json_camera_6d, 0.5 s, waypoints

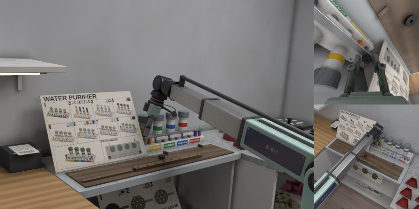R -49 123 1634, -33 93 15, 3 17 -98, 33. Base. Camera 495, 6 -98 -17
{"arm": {"position": [-0.049, 0.123, 1.634], "rotation": [0.943, 0.321, 0.088, 0.033, 0.172, -0.984], "gripper": 0.033}, "base": [0.000, 0.000, 0.000]}

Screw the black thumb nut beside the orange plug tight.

{"arm": {"position": [-0.052, 0.122, 1.639], "rotation": [0.647, 0.186, 0.739, 0.722, 0.162, -0.673], "gripper": 0.034}, "base": [0.000, 0.000, 0.000]}
